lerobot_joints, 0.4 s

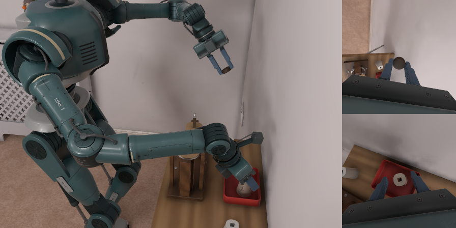R joints 64 38 -58 64 -103 63 -22, 660 -249 918, 42 34 -84, 64 -77 1, 62. L joints 83 38 -72 109 -122 83 165, 546 110 1066, 58 -14 -80, 81 17 56, 31. Torso joints 410. Base. Camera 627 -955 1594, -21 80 -56, 97 25 0
{"right_j1.pos": 63.8, "right_j2.pos": 37.5, "right_j3.pos": -58.0, "right_j4.pos": 63.9, "right_j5.pos": -103.5, "right_j6.pos": 63.1, "right_j7.pos": -22.4, "right_grip.pos": 56, "left_j1.pos": 82.9, "left_j2.pos": 37.8, "left_j3.pos": -72.5, "left_j4.pos": 108.7, "left_j5.pos": -121.6, "left_j6.pos": 83.0, "left_j7.pos": 165.3, "left_grip.pos": 28, "t1.pos": 409.8, "forward.pos": 0.0, "left.pos": 0.0, "turn_left.pos": 0.0}

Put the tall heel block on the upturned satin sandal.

{"right_j1.pos": 70.0, "right_j2.pos": 33.1, "right_j3.pos": -62.4, "right_j4.pos": 73.0, "right_j5.pos": -110.2, "right_j6.pos": 74.4, "right_j7.pos": 1.3, "right_grip.pos": 56, "left_j1.pos": 82.9, "left_j2.pos": 37.8, "left_j3.pos": -72.4, "left_j4.pos": 108.6, "left_j5.pos": -121.5, "left_j6.pos": 83.0, "left_j7.pos": 165.3, "left_grip.pos": 14, "t1.pos": 409.7, "forward.pos": 0.0, "left.pos": 0.0, "turn_left.pos": 0.0}
